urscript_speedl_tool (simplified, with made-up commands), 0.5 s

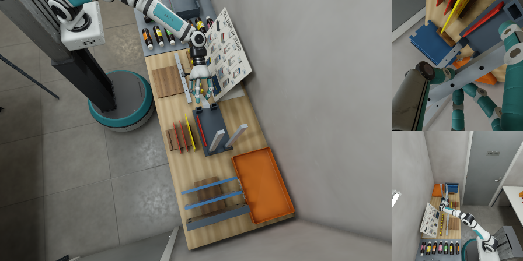R 59 813 430, 14 56 -81, 99 -7 12, 19, tips 0 -20 146, 89 -29 145, 9 13 145, -9 14 145, -89 -29 145. Base. Camera 1026, 3 95 31, 100 -3 0

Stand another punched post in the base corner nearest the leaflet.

speedl(in_tool([-0.044, 0.104, 0.022, -0.20, -0.42, 0.15]), a=5)
rq_move(248)
set_thumb([0.000, 0.000, 0.000])
set_index([0.000, 0.000, 0.000])
set_middle([0.003, -0.001, 0.000])
set_ring([-0.002, 0.000, 0.000])
set_little([0.000, 0.000, 0.000])
set_base([0.000, 0.000, 0.000])
